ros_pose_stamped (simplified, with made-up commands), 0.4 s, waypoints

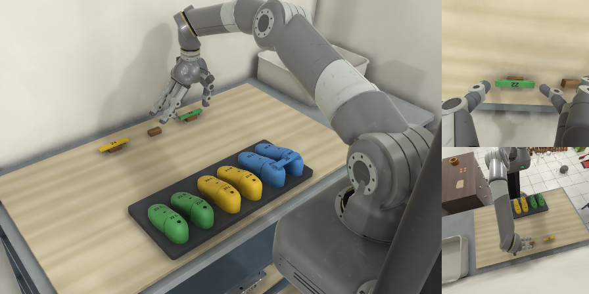R 801 -144 60, 1 0 -100, 0 100 0, 102, tips 0 -64 176, 30 124 158, 0 61 178, -30 121 160. Base. Camera -168 576 781, 60 -54 -59, -64 -76 3
pose: {position: {x: 0.8013, y: -0.1439, z: 0.0600}, orientation: {x: 0.001, y: 1.000, z: 0.000, w: 0.005}}
gripper: {position: 0.1017}
thumb: {thumb_x: 0.0000, thumb_y: -0.0639, thumb_z: 0.1760}
index: {index_x: 0.0303, index_y: 0.1242, index_z: 0.1575}
middle: {middle_x: 0.0000, middle_y: 0.0611, middle_z: 0.1781}
ring: {ring_x: -0.0303, ring_y: 0.1210, ring_z: 0.1603}
base: {forward: 0.0000, left: 0.0000, turn_left: 0.000}

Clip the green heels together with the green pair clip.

pose: {position: {x: 0.8013, y: -0.1439, z: 0.0460}, orientation: {x: 0.001, y: 1.000, z: 0.000, w: 0.006}}
gripper: {position: 0.1018}
thumb: {thumb_x: 0.0000, thumb_y: -0.0635, thumb_z: 0.1760}
index: {index_x: 0.0303, index_y: 0.1237, index_z: 0.1569}
middle: {middle_x: 0.0000, middle_y: 0.0611, middle_z: 0.1780}
ring: {ring_x: -0.0303, ring_y: 0.1248, ring_z: 0.1565}
base: {forward: -0.0002, left: 0.0000, turn_left: 0.001}
